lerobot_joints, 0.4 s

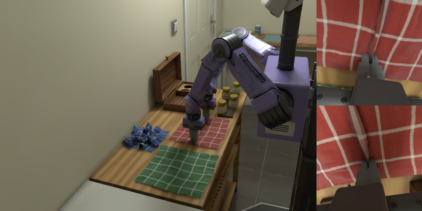R joints 115 39 49 120 -65 -70 4, 410 -143 813, 1 0 -100, 100 -5 1, 2. L joints 142 -15 22 112 3 -32 -54, 418 70 813, 0 0 -100, -100 5 0, 5. Torso joints 687. Base. Camera 63 1287 1642, 36 -82 -45, -93 -37 -7
{"right_j1.pos": 115.5, "right_j2.pos": 38.9, "right_j3.pos": 48.7, "right_j4.pos": 120.2, "right_j5.pos": -64.9, "right_j6.pos": -69.8, "right_j7.pos": 4.3, "right_grip.pos": 2, "left_j1.pos": 141.9, "left_j2.pos": -15.0, "left_j3.pos": 22.0, "left_j4.pos": 112.0, "left_j5.pos": 2.6, "left_j6.pos": -32.1, "left_j7.pos": -53.6, "left_grip.pos": 5, "t1.pos": 687.5, "forward.pos": 0.0, "left.pos": 0.0, "turn_left.pos": 0.0}

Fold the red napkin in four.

{"right_j1.pos": 115.0, "right_j2.pos": 38.9, "right_j3.pos": 48.7, "right_j4.pos": 119.8, "right_j5.pos": -65.2, "right_j6.pos": -69.5, "right_j7.pos": 4.0, "right_grip.pos": 0, "left_j1.pos": 141.3, "left_j2.pos": -15.0, "left_j3.pos": 21.9, "left_j4.pos": 111.6, "left_j5.pos": 2.5, "left_j6.pos": -31.9, "left_j7.pos": -53.8, "left_grip.pos": 7, "t1.pos": 687.0, "forward.pos": -0.1, "left.pos": 0.0, "turn_left.pos": 0.0}
